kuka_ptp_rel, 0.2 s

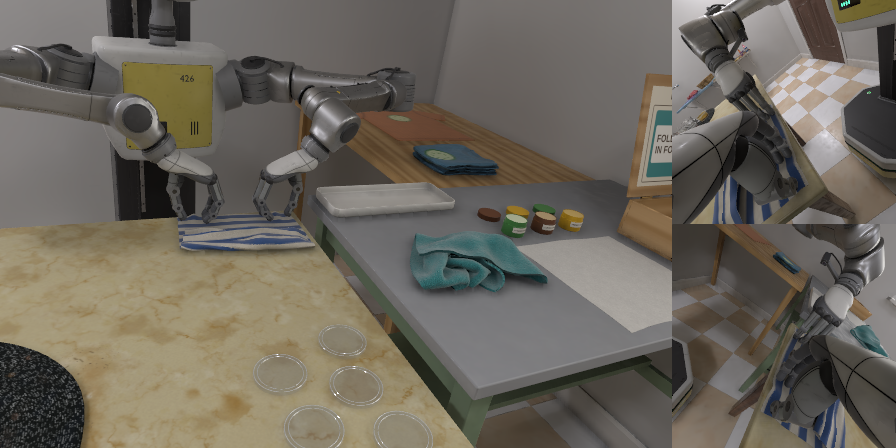R joints 87 62 -83 136 82 -42 16, 477 -33 776, 0 0 -100, 15 99 0, 29, tips 15 28 134, 25 74 135, 7 72 135, -11 72 131. L joints 75 70 -65 125 116 -57 -35, 504 141 776, 0 0 -100, 16 99 0, 29, tips 15 -27 134, 25 -73 135, 7 -72 135, -11 -72 131. Torso joints 466. Base. Camera 1417 -284 1245, -76 48 -44, 48 87 13

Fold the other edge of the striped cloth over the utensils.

R: PTP_REL {A1 0.06, A2 -0.47, A3 0.03, A4 -0.18, A5 -0.27, A6 -0.10, A7 0.42}
R: GRIP(21.9)
R: SET_thumb({thumb_x 0.3, thumb_y 1.5, thumb_z 0.0})
R: SET_index({index_x 0.0, index_y -2.3, index_z 0.0})
R: SET_middle({middle_x 0.0, middle_y -2.7, middle_z 0.0})
R: SET_ring({ring_x 0.0, ring_y -2.9, ring_z 0.0})
L: PTP_REL {A1 0.08, A2 -0.20, A3 -0.06, A4 0.25, A5 -0.29, A6 0.16, A7 0.50}
L: GRIP(21.5)
L: SET_thumb({thumb_x -0.5, thumb_y -2.0, thumb_z 0.0})
L: SET_index({index_x 0.1, index_y 2.5, index_z 0.0})
L: SET_middle({middle_x 0.0, middle_y 2.9, middle_z 0.0})
L: SET_ring({ring_x 0.0, ring_y 3.0, ring_z 0.0})
